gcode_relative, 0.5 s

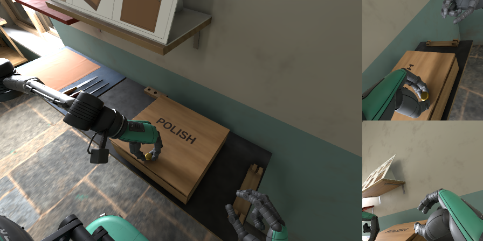R 415 -285 161, 34 92 -18, 74 -15 65, 27, tips 15 26 124, 24 68 125, 7 68 125, -10 41 66, -21 39 59. L 404 -27 109, -7 -7 -100, -81 59 2, 9, tips 15 -31 124, 24 -58 126, 6 -54 125, -10 -40 60, -21 -40 55. Base. Camera 262 -227 566, 52 34 -78, 57 -82 3

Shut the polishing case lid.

T1 G91 G1 X-4.3 Y-6.0 Z2.4 A0.0 B0.0 C0.0 S27.9
T2 G91 G1 X-0.2 Y-0.2 Z-11.0 A0.1 B-2.5 C0.0 S0.0
T2 M100 (ring) 0.1 -0.9 -3.0
T2 M100 (little) -0.4 -1.5 -3.0
